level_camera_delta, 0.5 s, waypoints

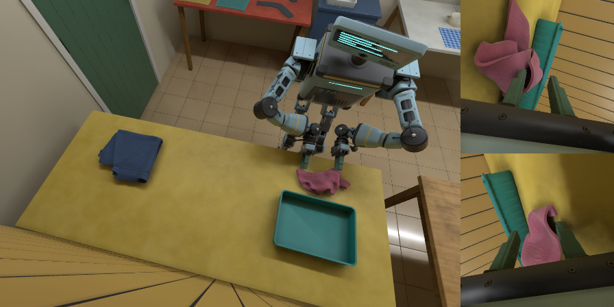R 434 1083 504, -20 46 -87, 11 89 45, 55. L 604 1048 479, -22 27 -94, -6 -96 -27, 34. Base. Camera 1126, 2 88 47, 100 -3 0

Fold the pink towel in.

R491501468500500500500 L494503470499500499500 B500500500
